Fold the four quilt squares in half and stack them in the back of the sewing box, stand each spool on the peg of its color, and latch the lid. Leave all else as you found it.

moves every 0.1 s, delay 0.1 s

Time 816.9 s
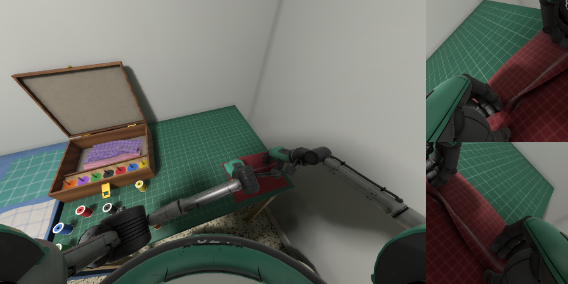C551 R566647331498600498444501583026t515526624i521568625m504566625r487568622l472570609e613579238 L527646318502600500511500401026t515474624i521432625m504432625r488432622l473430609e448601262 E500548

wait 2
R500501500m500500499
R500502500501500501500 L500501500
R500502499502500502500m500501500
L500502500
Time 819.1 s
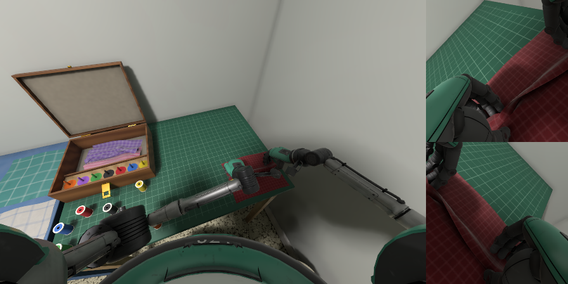C551 R566647331496600499444499583022t515527625i521565625m504565625r487564622l472567609e613578237 L527646319503600501511500401021t515471624i521436626m504435626r488436622l473433609e448601262 E500548

R500500501500500500500i500496500m500496500r500494500l500495500 Lt500496500i500506500m500506500r500505500l500505500
Ri500496500m500495500r500494500l501495500 Lt500496500i500507499m500506499r500505500l500506500
R499500501i500496500m500495500r500494500l501495500 L500501499t500496500i500507499m500501499r500506500l500506500
R500500500i500496500m500495500r500494500l500495500 Lt500496500i500506500r500505500l500506500
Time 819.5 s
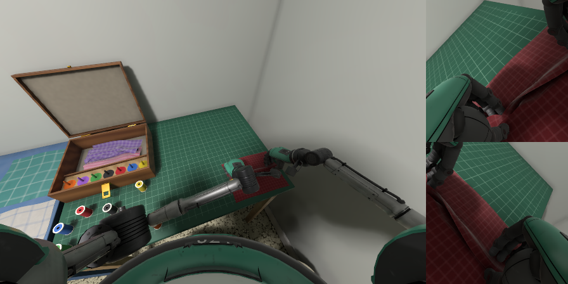C551 R566647331496600499444499583016t515528624i521560625m504559625r487556622l472560609e613579237 L527646319503600501511500401010t515467624i521443626m504440626r488442622l472440610e448601261 E500548

R500501500i500496500m500495500r500494500l500495500 Lt500495500i500506500r500506500l500506500
Ri500496500m500495500r500494499l500495500 Lt500495500i500507499r500506500l500506500
Ri500496500m500495500l500495500 Lt500495500i500508498r500506500l500506500
R501502499i500495500m500494500l500495500 Lt500494500
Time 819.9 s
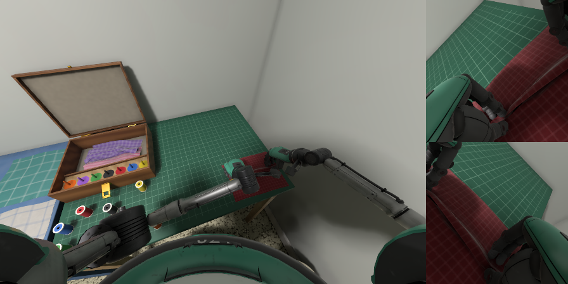C551 R566647332496600499444499583011t515528624i521555625m504554626r487548622l472554609e613579238 L527646318503600500511500401005t515463625i521447626m504439625r488450622l472448610e448601262 E500548

Ri500495500m500494500r500499500l500496500 Lt500493499i499504498
R501502498i500495499m500499499 Lt500494498i499506498m500501500r500499499l501499499
R501502498499500499500t500502500i500496499m500498499 Lt501489496i499508497m500503499
Rt501506499m501497498 Lt501489496i499508497r500499500
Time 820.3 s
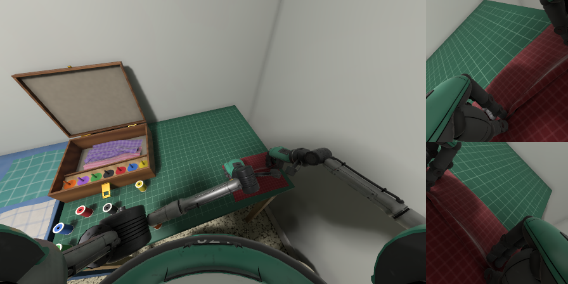C551 R566647332496600499444498583007t515528624i521550625m504551626r487547621l472549609e613579237 L527646318503600500511500401003t515462626i521448626m504439625r488452622l472451609e448601262 E500548

Rt501509499i499498499m501495499
hold
hold
Rt500505499i500497499m500497499
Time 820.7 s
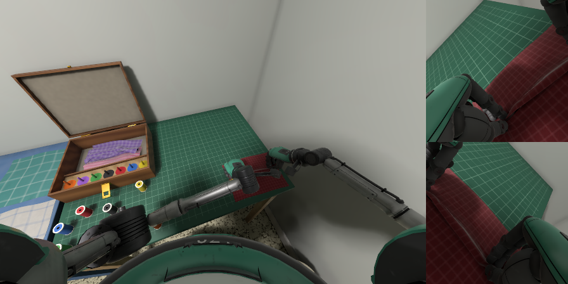C551 R566647331497600499444499583000t516534624i521549625m504548625r487547621l472549609e613579238 L527646319503600500511500401002t515463625i521449626m504442624r488451622l473449609e448601262 E500548

L500500500
Rt500505499
Rm500497499
hold
Ri500496499
Rt500506499
Rm500497499
Rt500507498i499496498
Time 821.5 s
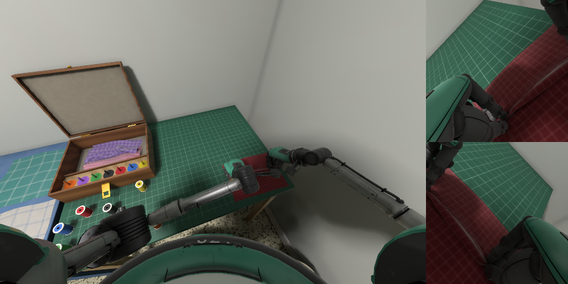C551 R566647331497600499444499583000t516534624i521548625m504548625r487547621l472549609e613579238 L527646319503600500511500401002t515463625i521449626m504442624r488451622l473449609e448601262 E500548

Ri499495498
hold
R501500500t500507498
R501499500 L500499500
R500498500 L500497500
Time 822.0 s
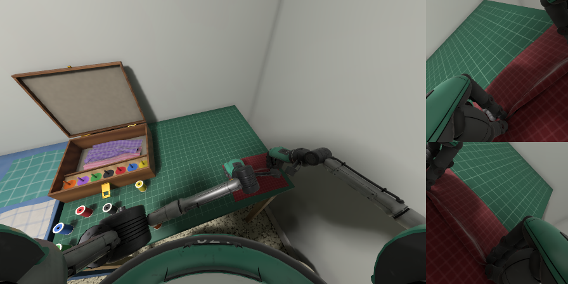C551 R566647331497600499444500583000t516534624i521548625m504547625r487547621l472549609e613578237 L527646319503600500511500401002t515463625i521449626m504442624r488451622l473449609e448601262 E500548

R500497500 L500497500
R500497500 L500497500
R500497500 L500497500
R499497500 L500496500
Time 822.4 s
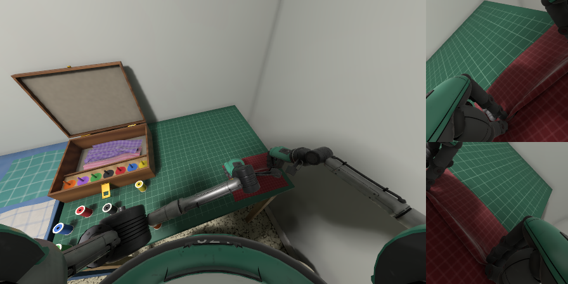C551 R566646331497600499444500583000t516534624i521548625m504547625r487547621l472549609e613578237 L527645318503600500511500401002t515463625i521450626m504442624r488451622l473449609e448601262 E500548

R499496500 L500497500
R500496500 L500496500
R500495500 L500495500
R500494500 L500494500
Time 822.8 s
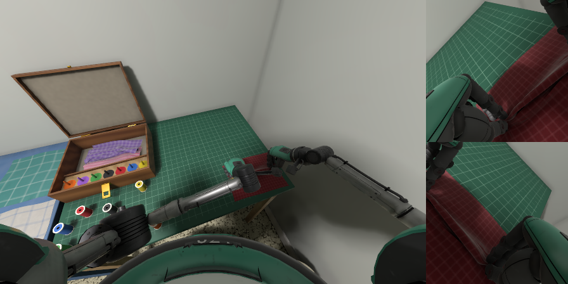C551 R566644331497600499444499583000t516534624i521548625m504547625r487547621l472549609e614577237 L527643318503600500511500401002t515463625i521450626m504442624r488451622l473449609e448600262 E500548

R500494500 L500494500
R500494500 L500494500
R500494500 L500494500
R500494500 L500494500
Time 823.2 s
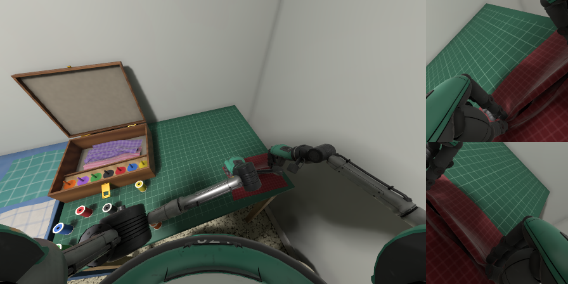C551 R566642331497600499444499583000t516534624i521548625m504547625r487547621l472549609e615576237 L527641318503600500511500401002t515463625i521450626m504442624r488451622l473449609e448600262 E500548

R500494500 L500494500
R500496500 L500495500
hold
hold
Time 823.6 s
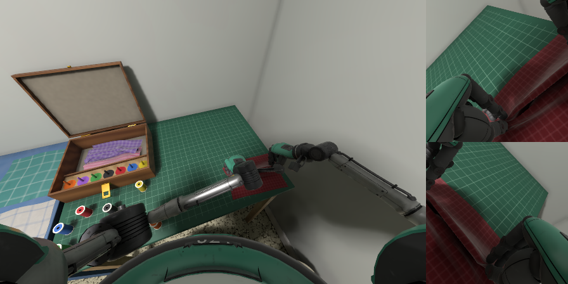C551 R566640331497600499444500583000t516534624i521548625m504547625r487547621l472549609e615576237 L527639318503600500511500401002t515463625i521450626m504442624r488451622l473449609e448600263 E500548

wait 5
R499496500 L500497500
R499493500501500500500 L500493500501500500500
R500489500m500498499 L500488500
R501485500501500501500 L500485500501500501500
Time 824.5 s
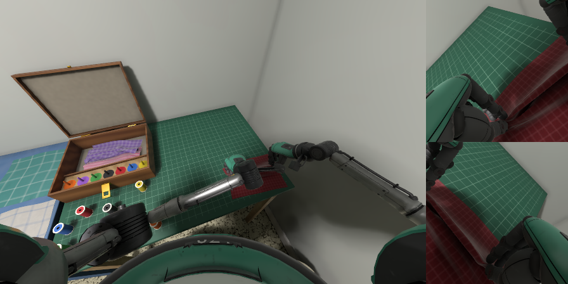C551 R566638331497600499444499583000t516534624i521548625m504547625r487547621l472549609e615575237 L527637318503600501511501401002t515463625i521450626m504442624r488451622l473449609e448600263 E500548

R500482500502500501500 L500482500502500501500
R499481500 L500481500502500501500
R499479501502500500500 L500480501501500501500
R499479501502500500500 L500480501501501501500e502495508
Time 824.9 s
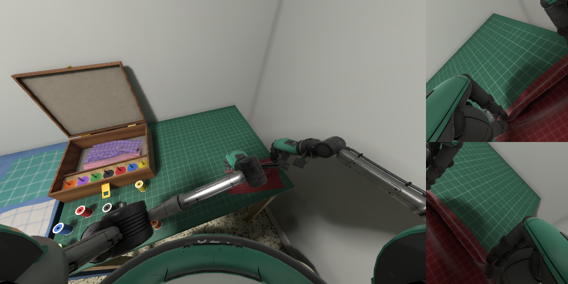C551 R566630332496600502444496583000t515534624i521548625m504547625r487547621l472549609e618570236 L527629319501600504511503401002t515463625i521450626m504442624r488451622l473449609e450599265 E500548

R500480501502500501500 L499480501502501501500e501495509
R499481501502500501500 L499481502502500502500
R499481501 L500481502502500501500
R498481501502501501500 L499481502502501501500
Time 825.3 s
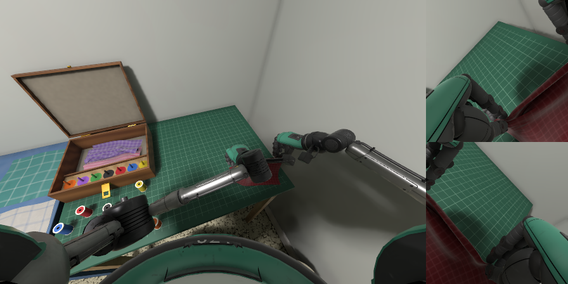C551 R566621332496600505445493583000t515534624i521548625m504547625r487547621l472549609e620566236 L527620320499600506511506401002t515463625i521450626m504442624r488451622l473449609e450597268 E500548

R499481502503502501500 L498481503502502502500
R498481502502503501500 L498481504503503502500
R497481503502503501500 L497481506503503501500
R496481503503503502500 L496481507503503501500
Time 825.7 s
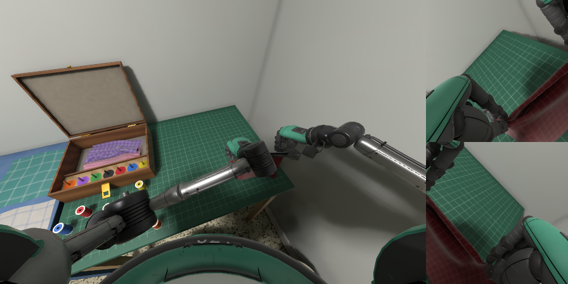C551 R565613333494599509448490585000t515534624i521548625m504547625r487547621l472549609e622564236 L526612321498599510507510401002t515463625i521450626m504442624r488451622l473449609e450595271 E500548

R496481504503503502500 L495481508503503502500
R496482504502503501500 L495482508503503502500
R496483504503503501500 L494483509502503501500
R495483504503503502500 L493483510502503501500
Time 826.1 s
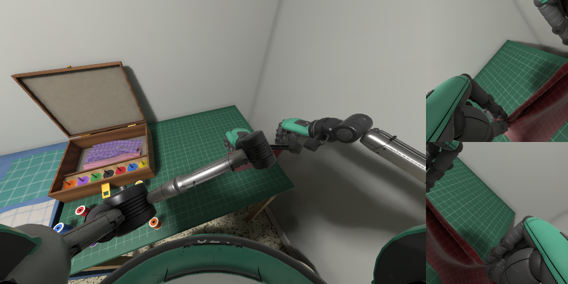C551 R563605335493599513452485586000t515534624i521548625m504547625r487547621l472549609e622563236 L524604325496599515502515401002t515463625i521450626m504442624r488451622l473449609e449593274 E500548

R495483504502503502500 L493483510503503501500e493492510
R494483505503503502500 L493483510503503502500
R494484505503503501500 L493484510503503502500
R494485504502504501500 L492485509503504502500
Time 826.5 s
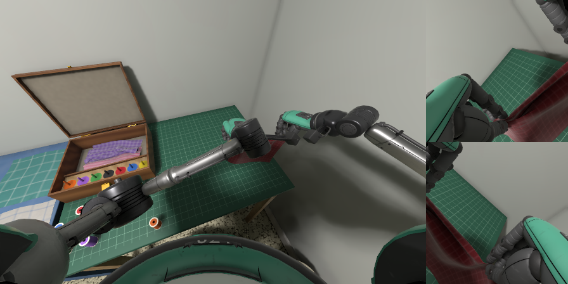C551 R561598337491598518456480588000t515534624i521548625m504547625r487547621l472549609e622564237 L521597329494598519498519402002t515463625i521450626m504442624r488451622l473449609e447590278 E500548

R493486503502505502500 L491485509503505502500
R491486502502505502500 L490485509502505502500
R490486501502505502500 L488486508502505502500
R488486501502505502500 L487487508502505502500
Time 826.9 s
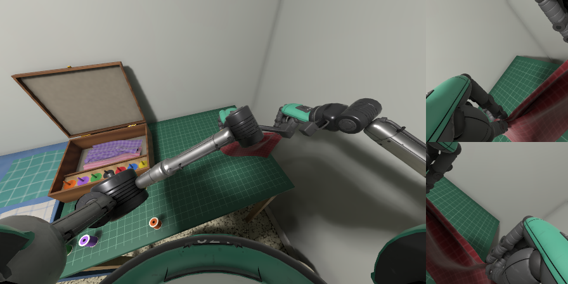C551 R557592339490597521463476590000t515534624i521548625m504547625r487547621l472549609e620566239 L517591334493597523490522403002t515463625i521450626m504442624r488451622l473449609e442588280 E500548

R488489500502504502500 L488489508502504502500
R489491500502503502500 L490490507502504501500
R492493500501503501500 L492493505501503501500
R494495500 L494495503501502501500
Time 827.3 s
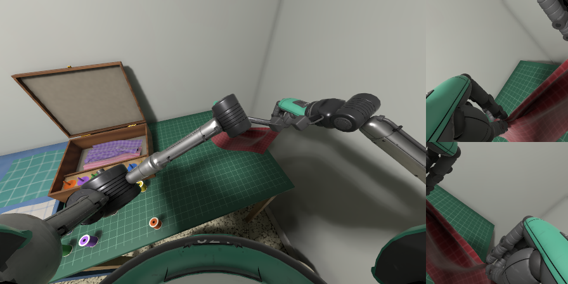C551 R553587339488596525470473591000t515534624i521548625m504547625r487547621l472549609e618570242 L512586337492596526483525405002t514463625i521450626m504442624r488451622l473449609e438586282 E500548

R497498500500501500500 L497497502
R499499500
hold
hold
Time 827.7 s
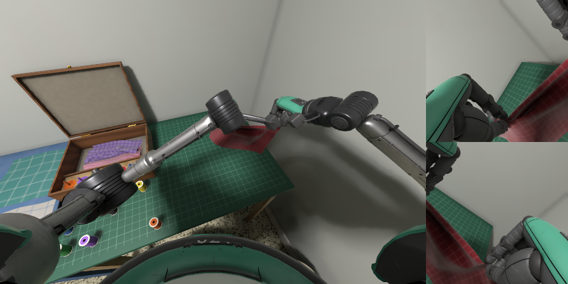C551 R551586339489596525471473592000t515534624i521548625m504547625r487547621l472549609e617570243 L511585338492596527482525405002t514463625i521450626m504442624r488451622l473449609e437586282 E500548

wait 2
B500502504
B499507515
R499499500 B497513531
R497498500500500500500 B496519545
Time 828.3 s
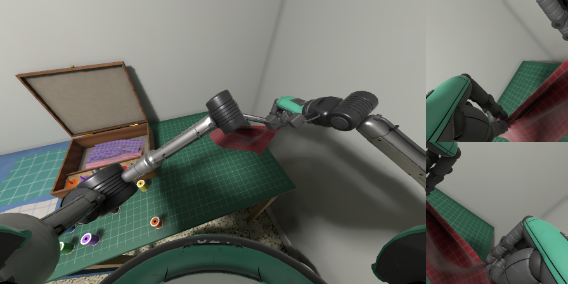C551 R551586339488596525471473592000t515534624i521548625m504547625r487547621l472549609e615570244 L511585338491596527482525405002t514463625i521450626m504442624r488451622l473449609e434586280 E500548

R496498499 B495524557
B493528565
B493529568
B493528567
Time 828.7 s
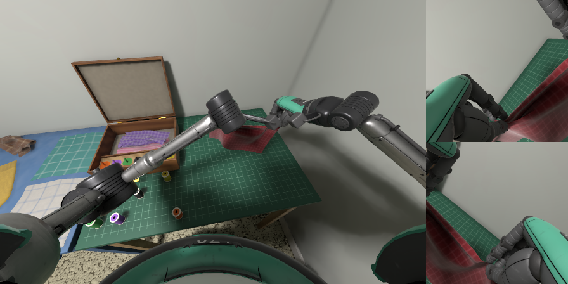C551 R551586339488596525471473592000t515534624i521548625m504547625r487547621l472549609e615570245 L511585338492596527482525405002t514463625i521449626m504442624r488451622l473449609e434586279 E500548

B494526562
B495522552
B497517539
L502500500 B498510523
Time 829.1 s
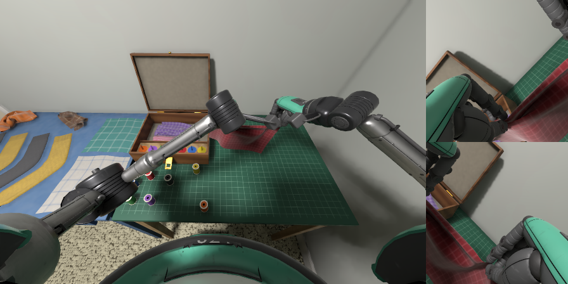C551 R552586339489596525471473592000t515534624i521548625m504546625r487547621l472549609e617570244 L511585338492596527482525405002t514462625i521450626m504442624r488451622l473449609e437586281 E500548

hold
hold
hold
R500500500
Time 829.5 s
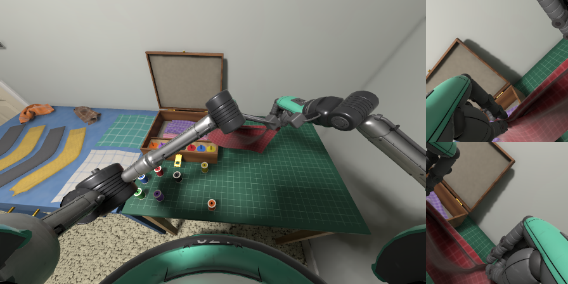C551 R551586339488596525471472592000t515534624i521548625m504546625r487547621l472549609e617570243 L511585338492596527482525405002t514462625i521449626m504442624r488451622l473449609e437586282 E500548

hold
hold
hold
hold
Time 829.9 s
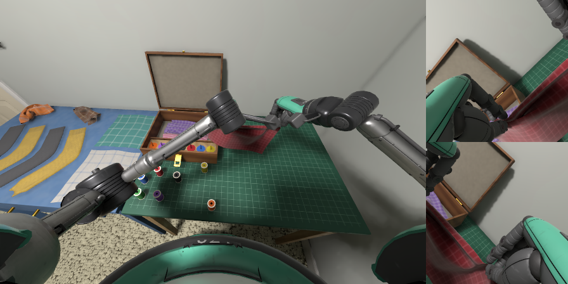C551 R552586339488596525471473592000t515534624i521548625m504546625r487547621l472549609e618570243 L511585338492596527482525405002t514462625i521449626m504442624r488451622l473449609e438586282 E500548

hold
hold
hold
R497498502 L497499502
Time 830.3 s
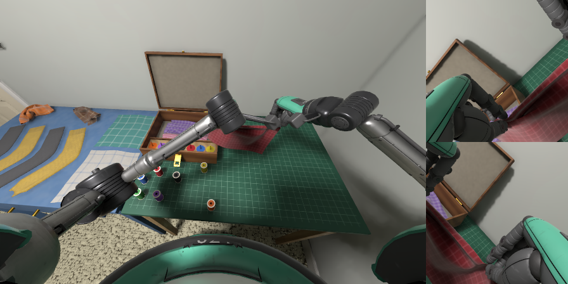C551 R551586339488596525471473592000t515534624i521548625m504546625r487547621l472549609e617570243 L511585338492596527482525405002t514462625i521449626m504442624r488451622l473449609e437586282 E500548

R494496505500500499500 L494498505500501499500
R491494508501501498500 L491498508501501498500
R487493510501501498500 L488498511501501498500
R484492512501501497500 L484497513500501497500
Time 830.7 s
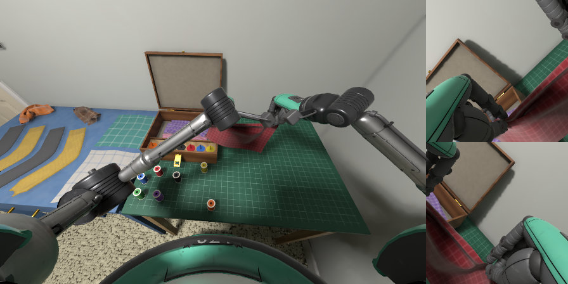C551 R549585341490596526471472592000t515534624i521548625m504546625r487547621l472549609e615572247 L509585340493596527481526405002t514462625i521449626m504442624r488451622l473449609e435586281 E500548

R483491514501501497500 L483496514500502497500
R482490515502502497500 L482496515501502497500
R482491515502502497500 L482497515501502497500
R482493514502501497500 L482497515501502497500
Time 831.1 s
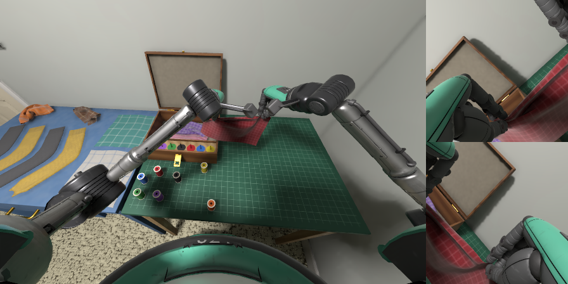C551 R541581348495596528472472592000t515534624i521548625m504546625r487547621l472549609e606577261 L501583347499596528480527406002t514462625i521449626m504442624r488451622l473449609e427586280 E500548

R482495513501501497500 L482498515501501497500
R481496513501501498500 L482499515501501497500
R481498514501501499500 L481499515501501498500
R482499514501501500500 L481500515501501500500
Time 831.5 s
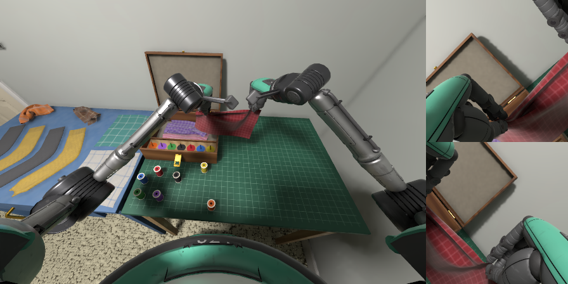C551 R533579354499596529472472592000t515534624i521548625m504546625r487547621l472549609e597578270 L493583354503596529479529407002t514462625i521449626m504442624r488451622l473449609e421585278 E500548

R482499513501501500500 L482500514
R481499513501501500500 L481499514501501500500
R481498513 L481499514
R481498513500501501500 L481500514500501500500e488493500
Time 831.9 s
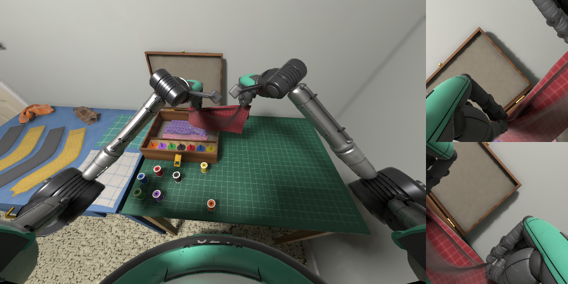C551 R525578360500595530474471592000t515534624i521548625m504546625r487547621l472549609e589579277 L485583360504595530478530407002t514462625i521449626m504442624r488451622l473449609e417584277 E500548

R481499513 L481499515
R480500512501501500500 L480499514501501500500
R480499512 L480499514
R481499512501501501500 L481499514
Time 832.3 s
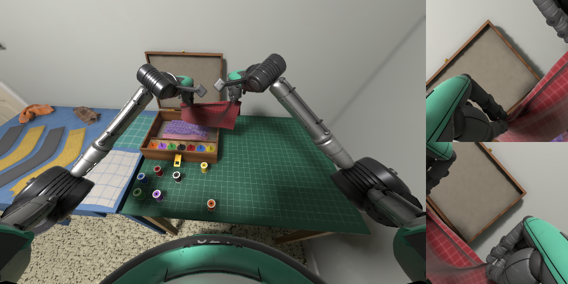C551 R518578366500595530475471592000t515534624i521548625m504546625r487547621l472549609e583578281 L478583366504595530477530408002t514462625i521449626m504442624r488451622l473449609e413581277 E500548

R481499513501502501500 L481500514500501501500
R481500513 L481499514
R481499512 L481499514501501500500
R481499512501501500500 L480500513501501500500
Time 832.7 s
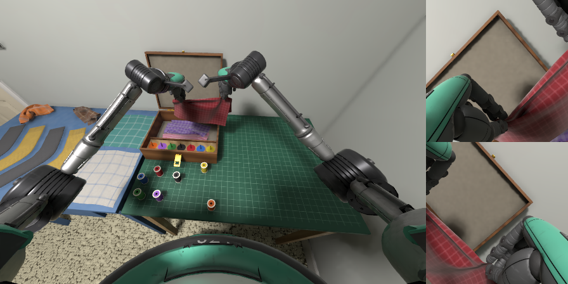C551 R509578372500595530477470593000t515534624i521548625m504546625r487547621l472549609e573577287 L469582373503595530475530408002t514462625i521449626m504442624r488451622l473449609e409579277 E500548

R480499512 L480500513501501500500
R479500512501501501500 L479500514501501500500
R478501513501501501500 L478502515501501500500
R477503513502501500500 L477503515502501500500
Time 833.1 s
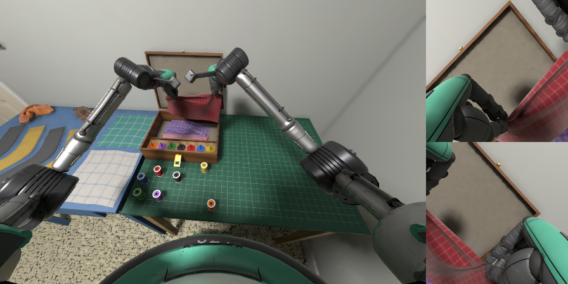C551 R500578378500595531479470593000t515534624i521548625m504546625r487547621l472549609e564574291 L459583380504595531473531409002t514462625i521449626m504442624r488451622l473449609e407577277 E500548

R477503513 L477504515
R479505512502501501500 L479506514501501501500
R482505511 L482507513502501501500
R487506509 L486508511
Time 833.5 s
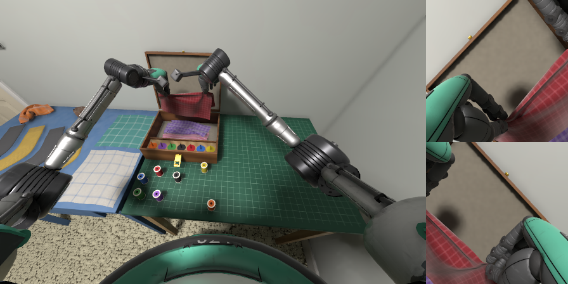C551 R490580384500594533480468592000t515534624i521548625m504546625r487547621l472549609e555572293 L450585386504594533472533410002t514462625i521449626m504442624r488451622l473449609e405575277 E500548

R492507508501500500500 L491509509501501500500
R495511507 L496512508
R498515505e499501499 L498516507
R499520504e501503498 L499520505
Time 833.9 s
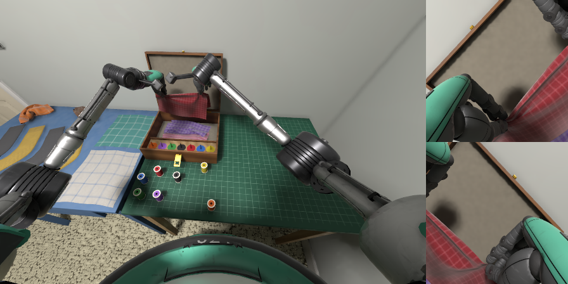C551 R487585387500594534480467592000t515534624i521548625m504546625r487547621l472549609e552571293 L447590390504594534470534411002t514462625i521449626m504442624r488451622l473449609e406576277 E500548

R499522504 L499523504
R499524503 L499524503
R499522502 L499521502
R500517501 L500517501
